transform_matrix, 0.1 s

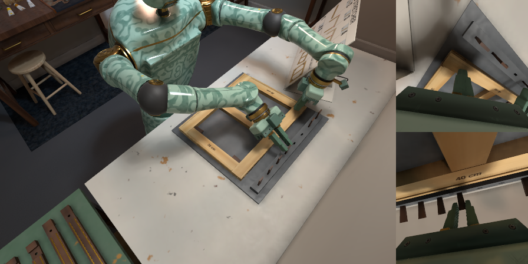R 747 -20 62, 85 2 -53, -1 100 1, 17. L 687 160 51, -16 -17 -97, 44 -90 9, 0. Base. Camera 835 -447 688, -44 36 -82, 70 71 -7
right matrix: -0.527 -0.013 0.849 0.747 0.003 1.000 0.018 -0.020 -0.850 0.012 -0.527 0.062; gripper: 0.017
left matrix: 0.886 0.436 -0.155 0.687 0.410 -0.896 -0.172 0.160 -0.214 0.089 -0.973 0.051; gripper: 0.000
base: 0.000 0.000 0.000

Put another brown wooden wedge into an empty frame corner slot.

right matrix: -0.528 -0.013 0.849 0.748 0.004 1.000 0.017 -0.020 -0.849 0.012 -0.528 0.062; gripper: 0.000
left matrix: 0.886 0.436 -0.156 0.687 0.410 -0.896 -0.172 0.160 -0.214 0.089 -0.973 0.051
